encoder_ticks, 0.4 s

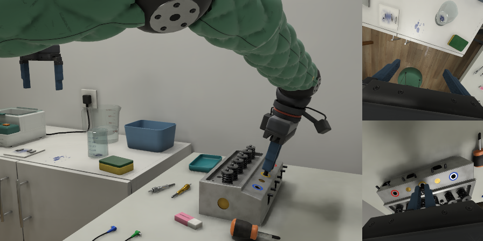R joints -64 123 36 58 135 -74 -96, 848 -753 910, 2 26 -97, -99 14 2, 11. L joints 96 15 -84 77 93 -99 62, 875 -78 1068, 0 0 -100, 0 -100 0, 110. Torso joints 602. Camera 33 -846 1182, 91 35 -20, 36 -93 0
1320,3449,2457,2710,3587,1211,950,11,3135,2218,1098,2920,3107,926,2757,110,602

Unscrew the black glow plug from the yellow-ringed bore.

1318,3448,2457,2712,3587,1213,951,26,3135,2218,1098,2920,3107,927,2757,110,602
